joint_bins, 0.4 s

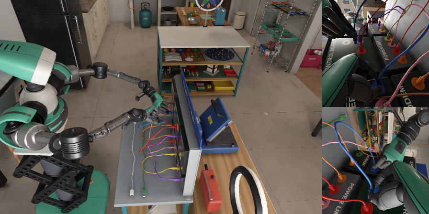R joints 111 30 -116 95 58 -19 -12, 620 17 1009, 76 -1 -64, 0 100 -1, 4, tips 15 34 124, 16 60 125, 7 45 62, -10 43 56, -22 41 50. L joints 75 47 -74 81 100 -30 -88, 678 152 967, 76 -3 -65, 0 100 -6, 4, tips 15 -34 124, 17 -61 126, 6 -45 62, -10 -44 55, -22 -42 51. Torso joints 266. Base. Camera 566 -889 1840, 5 78 -62, 100 -6 2

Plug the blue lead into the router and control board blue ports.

128 128 128 127 129 128 128 0 128 128 128 128 128 128 128 128 128 128 128 128 128 128 128 128 125 130 123 130 127 124 0 128 125 127 128 131 126 128 128 128 128 128 128 128 128 128 128 128 128 128
